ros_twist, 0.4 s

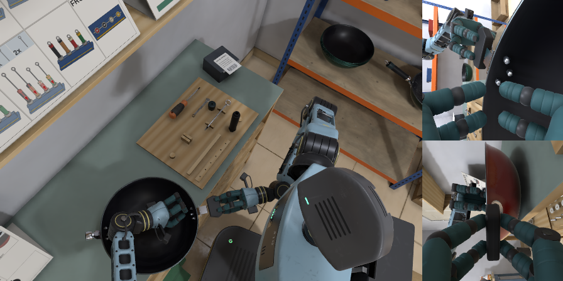R 270 -75 86, 81 58 -6, -4 -3 -100, 9, tips 19 -12 130, 19 13 131, -19 13 131, -19 -12 130. L 369 -24 97, -62 -67 -42, 15 42 -89, 12, tips 19 14 109, 19 -14 109, -19 -14 110, -19 14 109. Base. Camera 275 225 1090, 9 -46 -88, -93 -36 9

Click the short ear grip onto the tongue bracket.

right_twist: {linear: {x: 0.010, y: 0.009, z: 0.000}, angular: {x: 0.00, y: 0.00, z: 0.00}}
right_gripper: {position: 0.000}
right_thumb: {thumb_x: 0.000, thumb_y: 0.000, thumb_z: 0.000}
right_index: {index_x: 0.000, index_y: 0.000, index_z: 0.000}
right_middle: {middle_x: 0.000, middle_y: 0.000, middle_z: 0.000}
right_ring: {ring_x: 0.000, ring_y: 0.000, ring_z: 0.000}
left_twist: {linear: {x: 0.000, y: 0.000, z: 0.000}, angular: {x: 0.00, y: 0.00, z: 0.00}}
left_gripper: {position: 0.012}
left_thumb: {thumb_x: 0.000, thumb_y: 0.000, thumb_z: 0.000}
left_index: {index_x: 0.000, index_y: 0.000, index_z: 0.000}
left_middle: {middle_x: 0.000, middle_y: 0.000, middle_z: 0.000}
left_ring: {ring_x: 0.000, ring_y: 0.000, ring_z: 0.000}
cmd_vel: {linear: {x: 0.000, y: 0.000}, angular: {z: 0.000}}
